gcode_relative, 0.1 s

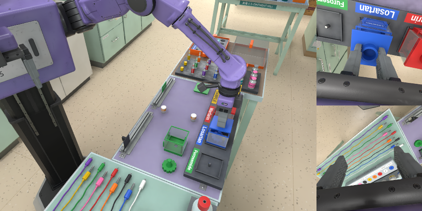R 355 -47 410, 0 0 -100, 0 100 0, 94. L 574 488 128, 9 -4 -99, -43 90 -8, 32. Base. Camera 840 -46 704, -56 48 -68, 65 76 0

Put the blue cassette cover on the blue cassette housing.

T2 G91 G1 X-0.1 Y-0.1 Z-3.2 A0.4 B-0.3 C0.5 S0.0
